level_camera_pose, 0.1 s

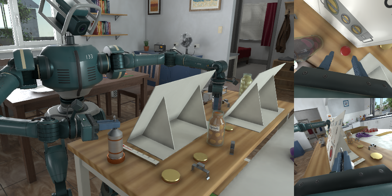R -105 318 695, 89 10 44, 44 0 -90, 7. L 361 399 1094, 1 100 0, -29 1 -96, 56. Base. Camera 457, 0 31 95, 100 -1 0
R474580424589510544544500410007 L590600524501600500471501404056 B500500500

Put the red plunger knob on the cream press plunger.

R474580424589510544544500410000 L592604521501600500466501406056
